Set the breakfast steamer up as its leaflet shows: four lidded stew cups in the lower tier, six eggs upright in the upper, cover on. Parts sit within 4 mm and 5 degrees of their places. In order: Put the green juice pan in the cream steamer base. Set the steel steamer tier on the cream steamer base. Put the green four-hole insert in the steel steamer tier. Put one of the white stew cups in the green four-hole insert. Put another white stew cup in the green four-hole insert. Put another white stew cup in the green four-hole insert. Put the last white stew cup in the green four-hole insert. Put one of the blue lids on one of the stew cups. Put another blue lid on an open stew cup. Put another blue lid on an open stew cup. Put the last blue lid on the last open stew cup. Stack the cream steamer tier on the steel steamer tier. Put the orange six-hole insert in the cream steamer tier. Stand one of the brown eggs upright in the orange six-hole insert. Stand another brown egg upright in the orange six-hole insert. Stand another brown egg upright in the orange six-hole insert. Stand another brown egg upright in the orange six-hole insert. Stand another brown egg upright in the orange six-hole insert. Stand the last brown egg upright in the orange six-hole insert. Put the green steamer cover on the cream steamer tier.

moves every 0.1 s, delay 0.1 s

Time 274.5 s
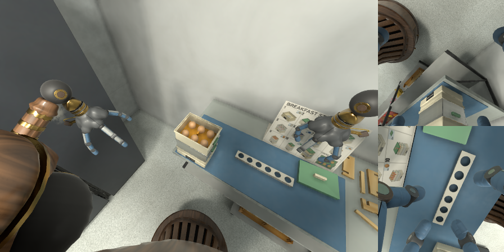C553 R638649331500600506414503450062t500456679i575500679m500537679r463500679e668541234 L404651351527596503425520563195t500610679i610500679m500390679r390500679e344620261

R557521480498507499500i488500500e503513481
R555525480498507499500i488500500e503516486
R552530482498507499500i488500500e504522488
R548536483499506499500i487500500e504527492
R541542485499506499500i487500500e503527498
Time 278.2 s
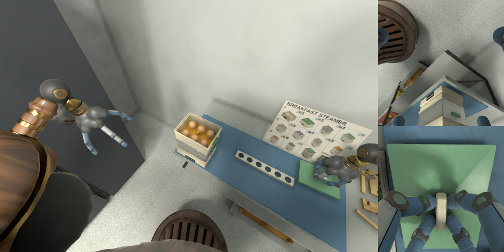C553 R685706315500600500404500472027t500477680i524500680m500523680r476500680e671579228 L404650351527596503425520563195t500610679i610500679m500390679r390500679e343620261

Rt500513492i480500488m500481489r518500489
Rt500514493i482499490r517501491
Rt500512494i483497490m498485492r515503492
Ri484494491m496486492r514504493
Rr513505493
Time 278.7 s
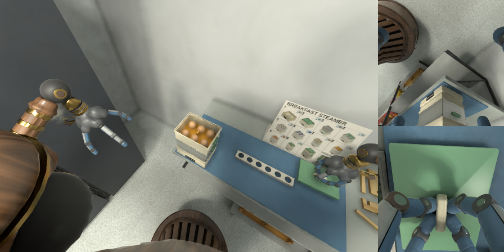C553 R685706315500600500404500472019t500480677i519503677m502519677r481497676e671579228 L404650351527596503425520563195t500610679i610500679m500390679r390500679e343620261

Ri484493491
hold
R499493499i484492491r514506493
R499483499
R497471500i484491491m495486492
R494460501e501473495
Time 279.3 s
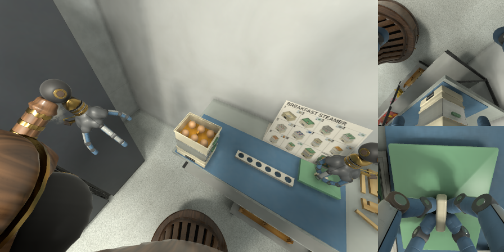C553 R685703314500600500404500472019t500480677i519503677m502519677r481498677e671577227 L404650351527596503425520563195t500610679i610500679m500390679r390500679e343620261

R488452502500501500500i484490491m494486492r513507492e501467495 Le501499500
R481447505501501500500e500463495
R471448507e499467497 Le498502502
R465448509t500512493i484489491r513508493e498466503
R458454510e498471506
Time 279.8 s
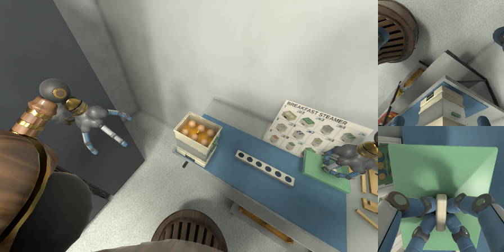C553 R675675318501600501404501473020t500480677i519502677m502519677r481498676e671556224 L404650351527596503425519563195t500610679i610500679m500390679r390500679e343619261

R453461511500500501500e497476510
R450465513i484488491m493486492r513509493e497477513
R447469513500500501500e496480519
R446472514e496483522
R444476515501500501500e496487525
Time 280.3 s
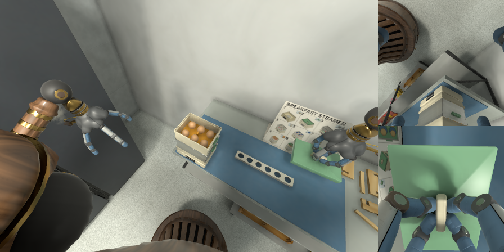C553 R649656325501600502404501473020t500480677i519502677m502519677r481498676e669543231 L404650351527596503425520563195t500610679i610500679m500390679r390500679e343620261

R443479514501501501500t501512493m492486492e495488529
R442482514e494490534
R442484514e493492537
R442485514e491493540
R442487515501500501500t501512493m491486492r513510493e489495542
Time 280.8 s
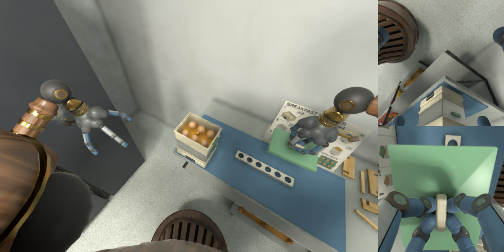C553 R621647333501600503403501474020t500480677i519502677m502519677r481498676e666538245 L404651351527596503425519563195t500610679i610500679m500390679r390500679e343620261

R441488515e486496545
R441490514e483497548
R441491514501500501500e481498548
R442492514501501501500t501512493i484487491m490486493r513511493e477499549
R442493514e474501550
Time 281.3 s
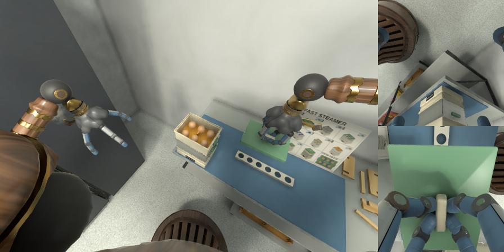C553 R588641341500600504403501474020t500480677i519502677m502519677r480498677e658535270 L404651351527596502425520563195t500610679i610500679m500390679r390500679e343620261

R441494515e471503550
R441495515501500501500e467503549
R441496514t501512493m489486491r513512492e464503547
R442496514e462504545
R442496513501500501500e460505542
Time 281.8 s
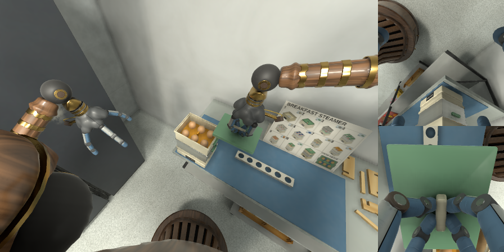C553 R556638350500600505403501475020t500480677i519502677m502519677r480498677e641535297 L404651351527596502425520563195t500610679i610500679m500390679r390500679e344620261

R443497514e458505539
R446498513t501513493m488486492e458506535
R452498512e460507530
R459499510t501513493e465507524
R466502507502500501500t501513493e470507519
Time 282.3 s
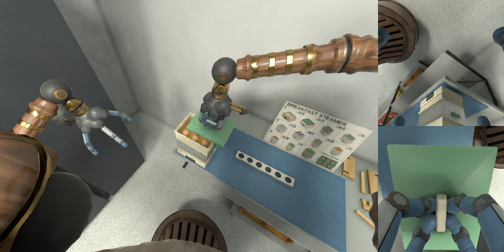C553 R525637359500600505403501475020t500480677i519502677m501519677r480499677e619537318 L405651351527596502425520563195t500610679i610500679m500390679r390500679e344620260

R475505505t501513493
R484508503t501513493
R492508501t501513493
Rt501513492
Rt501513492
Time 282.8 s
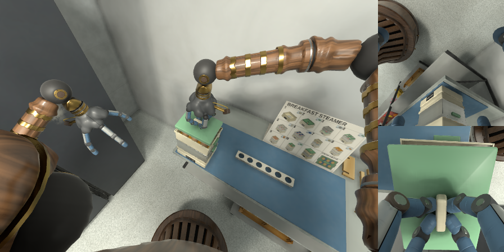C553 R513641362500600506403501475020t500480677i519502677m501519677r480499677e608541325 L405651351527596502425520563195t500610679i610500679m500390679r390500679e344620260

Rt501513493
Rt501513493
Rt501513493
Rt501513492
R502499498t501513492
Rt501513492
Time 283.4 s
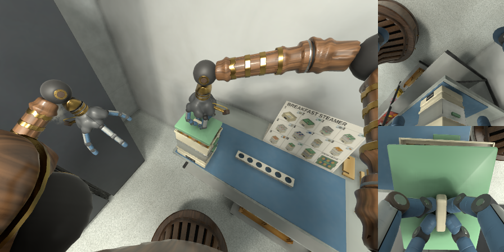C553 R513641362499600506403501475020t500480677i519502677m501519677r480499677e608541325 L405651351527596503425520563195t500610679i610500679m500390679r390500679e344620260

Rt501513493
R501499498t501513493
Rt501513493
R501499498500501500500t501513492
R501499499500502500500t501513492
R501500499500502500500t502513492
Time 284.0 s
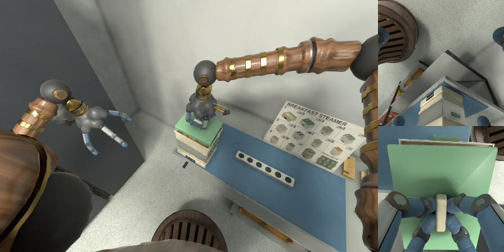C553 R513641362499600506403501476020t500480677i519502677m501519677r480499677e608541325 L405651351527596503425520563195t500610679i610500679m500390679r390500679e344620260

R501503498t502513493
R501507498t502513493
R500508498t502513493
R501506498t502513492
R502503496t502513492e498501501
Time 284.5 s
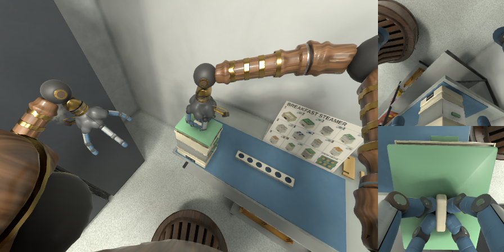C553 R513644362500600506403501478020t500480677i519502677m501519677r480499677e608543326 L405651351527596503425520563195t500610679i610500679m500390679r390500679e344620260

R502501494499500501500t502513492
R501501496498500501500t502513492
R501503500496500500500t502513492
R501504500496500499500t502513493
R501503500497500499500t502513493
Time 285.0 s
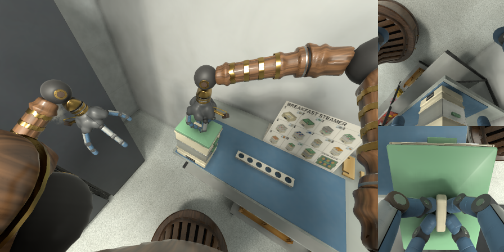C553 R513646361499600503403500478020t500480677i519502677m501519677r480499677e608545326 L405650351527596503425520563195t500610679i610500679m500390679r390500679e344620260

R501503500t502513493
R502503500t502513492
Rt502513492
Rt502513492
Rt502513492
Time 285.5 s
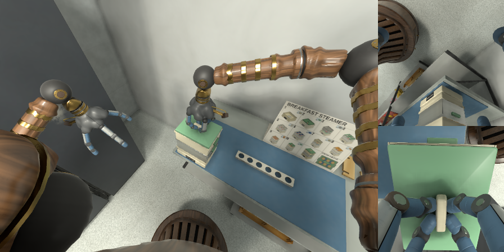C553 R513648361500600500403500478020t500480677i519502677m501519677r480499677e607547327 L405651351527596503425520563195t500610679i610500679m500390679r390500679e344620260

Rt502513492
R501500499t501510494i488496493m496489494r510504495
Rt500503498i496497498m497496498r503503498
Rt500499500i501500500m500501500r499500500
Rt500499500i501499500m499501500r498500500
Rt500498500i502499500m499502500r498501500
Rt500498500i502499500m499503500r497501500
Rt500494500i508498500m498507500r493502500
Rt500490501i512497501m498511501r489502502
Rr492501502
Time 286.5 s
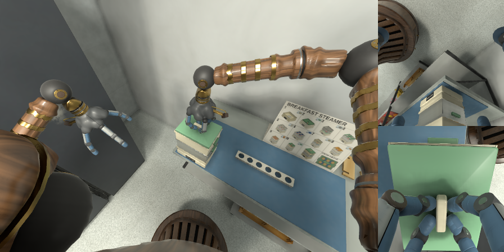C553 R513648362500600500403500478028t500476677i523503677m502524677r476498676e607547327 L405651351527596503425520563195t500610679i610500679m500390679r390500679e344620260

Ri505499501
Rt500499501m499502501r498500501
hold
R501497499
R501495499
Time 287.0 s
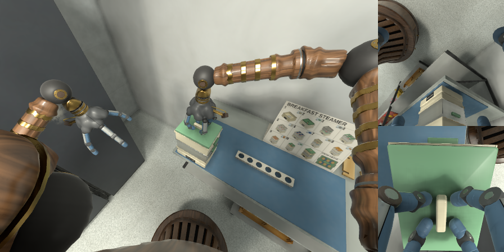C553 R513648362500600500403500478046t500467679i533501678m500533679r468500679e607547327 L405651351527596503425520563195t500610679i610500679m500390679r390500679e344620260

R501492498
R501488498e499492499
R501486498e498491499
R501490498
hold
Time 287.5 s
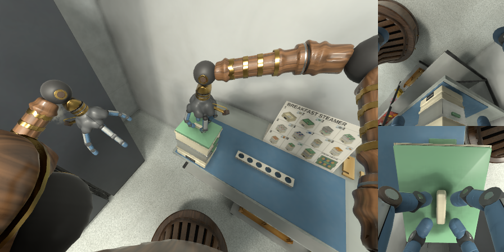C553 R513643361500600500403500478046t500467679i533501678m500533679r468500679e607543326 L405651351527596503425520563195t500610679i610500679m500390679r390500679e344620260

hold
hold
R501488499
R502476498
R510468493e509483491
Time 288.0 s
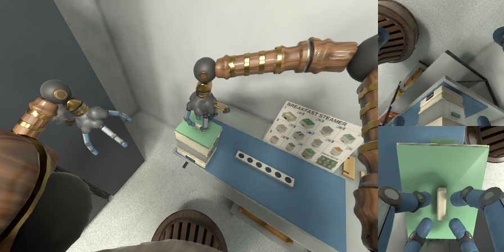C553 R513639362500600500403500478046t500467679i533501678m500533679r468500679e608542325 L405651351527596502425520563195t500610679i610500679m500390679r390500679e344620260

R520466488e518478484
R532471482e528480478
R540479478e535486474
R539488478e534492475
R534494481e531506480
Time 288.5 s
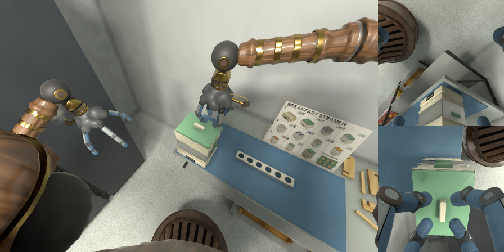C553 R528625354500600501402500478046t500467679i532501678m500533679r468499679e620532315 L405650351527596503425520563195t500610679i610500679m500390679r390500679e344620261

R526498486e527517486
R519500490e519514490
R510500493e510507495
Re502502500
hold
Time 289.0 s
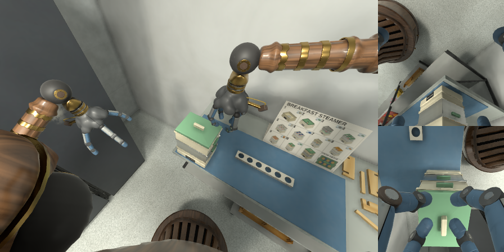C553 R538624348499600501402500478046t500467679i532501678m500533679r468500679e632536306 L404651351527596502425520563195t500610679i610500679m500390679r390500679e344620261

hold
hold
hold
hold
hold
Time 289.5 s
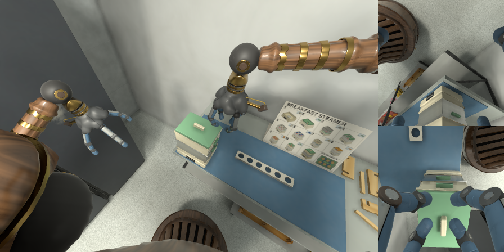C553 R538624348500600500403500478046t500467679i532501678m500533679r468500679e632536307 L404651351527596503425520563195t500610679i610500679m500390679r390500679e344620260

hold
hold
hold
hold
hold
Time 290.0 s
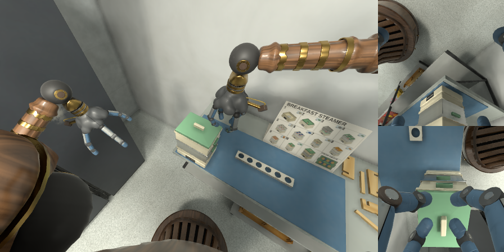C553 R538624348500600500403500478046t500467679i532501678m500533679r468500679e632536307 L404651351527596503425520563195t500610679i610500679m500390679r390500679e344620260

done
